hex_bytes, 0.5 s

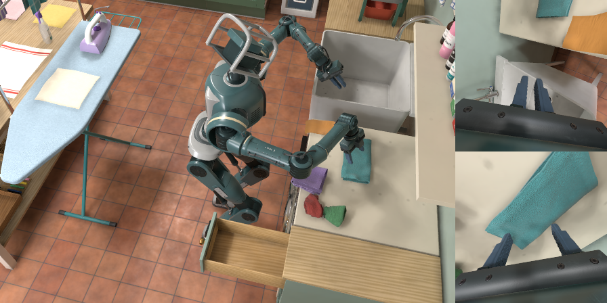R 563 1531 1176, 35 93 -10, 67 -18 72, 72. L 531 1428 1501, 67 72 -19, -69 70 19, 14. Base. Camera 2458, 0 79 61, 100 0 0

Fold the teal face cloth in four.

8189118D18379343B657A800800800800800800E04800800800
